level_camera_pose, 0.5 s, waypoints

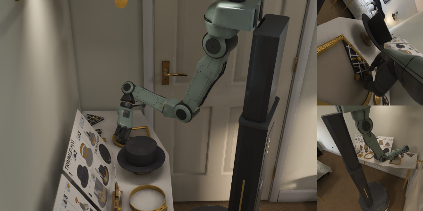R -185 1279 1701, -33 93 -14, 13 -10 -99, 6, tips 22 37 128, 24 71 131, 8 54 77, -13 52 68. Base. Camera 1307, 0 53 85, 100 0 0
R454820675467593486513490401006t500500500i500500500m500500500r500500500 B500500500

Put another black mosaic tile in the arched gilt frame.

R432814685470595493496491400011t500497501i499506500m500498513r500497511
